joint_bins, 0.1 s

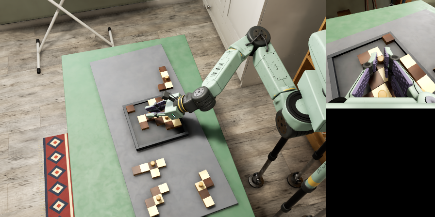R joints 80 102 -82 133 -128 70 78, 756 -119 68, 79 -19 -59, -23 -97 0, 15. Torso joints 582. Base. Camera 736 594 1163, -2 -55 -83, -100 5 -1

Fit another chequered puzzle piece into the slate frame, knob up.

128 128 128 128 128 128 128 63 128 128 128 128
